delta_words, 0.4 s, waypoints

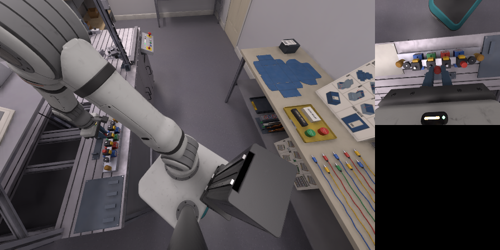R -439 599 276, 0 100 0, 14 0 -99, 17. Base. Camera 734, 0 87 49, 100 0 0

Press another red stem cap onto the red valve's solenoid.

R left 2 down 14 near 29 tipaway 0 close 17 B500500500
